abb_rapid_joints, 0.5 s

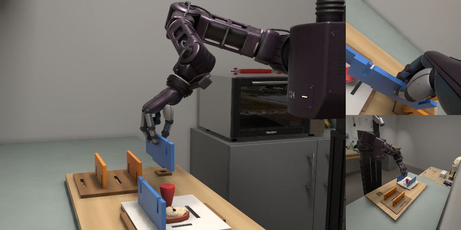R joints 111 19 -117 118 60 -69 106, 474 12 172, 0 0 -100, 100 3 0, 4, tips 12 29 105, 21 44 106, 6 47 105, -9 35 50, -18 34 45. Torso joints 634. Base. Camera 637 905 356, -21 -97 -14, -98 22 0
MoveAbsJ [110.8,19.4,-116.8,117.8,59.6,-69.4,106.3], vmax, fine, tool0;
g_MoveTo 3.9;
Set_thumb [12.3,29.1,104.9];
Set_index [21.2,44.5,106.1];
Set_middle [5.7,46.9,105.4];
Set_ring [-8.6,34.6,49.8];
Set_little [-18.1,34.2,45.2];
Set_torso [634.4];
Set_base [0.0,0.0,0.0];

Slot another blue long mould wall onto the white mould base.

MoveAbsJ [107.0,-1.3,-117.3,111.6,61.0,-74.5,123.2], vmax, fine, tool0;
g_MoveTo 0.4;
Set_thumb [14.7,38.3,102.1];
Set_index [19.2,38.5,104.1];
Set_middle [5.0,44.0,104.2];
Set_ring [-8.8,34.8,49.4];
Set_little [-17.7,34.1,45.2];
Set_base [0.1,-0.2,0.0];
